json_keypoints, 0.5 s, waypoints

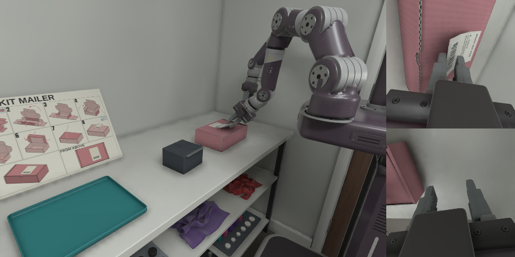R 492 -262 150, 4 14 -99, -2 -99 -14, 50. L 458 -15 102, 67 -2 -75, 75 -2 67, 16. Base. Camera 10 887 423, 56 -75 -34, -79 -61 4
{"right": {"points": [488.0, -278.9, 269.2, 493.2, -227.8, 155.2, 491.5, -297.2, 145.6]}, "left": {"points": [378.0, -12.6, 191.7, 471.4, -15.4, 114.3, 444.4, -14.6, 90.2]}, "base": [0.0, 0.0, 0.000]}

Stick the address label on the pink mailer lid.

{"right": {"points": [487.3, -279.0, 269.5, 492.6, -227.9, 155.5, 490.9, -297.3, 145.9]}, "left": {"points": [360.7, -11.4, 200.1, 454.1, -14.3, 122.6, 427.1, -13.5, 98.6]}, "base": [0.0, -0.1, 0.000]}
